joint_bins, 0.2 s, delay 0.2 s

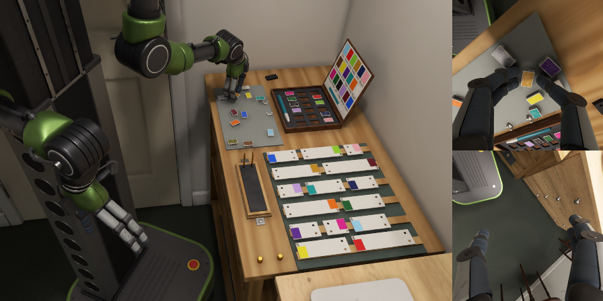R joints 7 -49 141 -1 -111 -2, 179 -233 1024, 36 -4 -93, 93 -9 36, 126, tips 0 -75 146, 12 74 147, -12 74 147. L joints 73 -19 94 -11 -36 -163, 155 514 843, 0 0 -100, 11 99 0, 28, tips 0 23 146, 12 -22 146, -12 -22 147. Torso joints 818. Base. Camera 536 -556 1708, -25 65 -71, 93 38 2

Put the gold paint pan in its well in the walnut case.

128 128 128 128 128 128 255 128 128 128 128 128 128 128 128 128 128 128 128 128 128 128 36 128 126 128 128 130 128 128 130 128 128 128 128 128
